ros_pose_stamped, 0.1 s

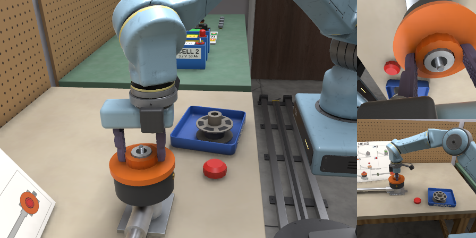R 492 468 126, 0 1 -100, 99 11 0, 50. Camera 382 917 426, 14 -87 -46, -99 -14 -3
pose: {position: {x: 0.4918, y: 0.4676, z: 0.1262}, orientation: {x: -0.666, y: -0.746, z: -0.006, w: 0.003}}
gripper: {position: 0.0503}

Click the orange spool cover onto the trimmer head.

pose: {position: {x: 0.4919, y: 0.4676, z: 0.1192}, orientation: {x: -0.666, y: -0.746, z: -0.005, w: 0.003}}
gripper: {position: 0.0405}
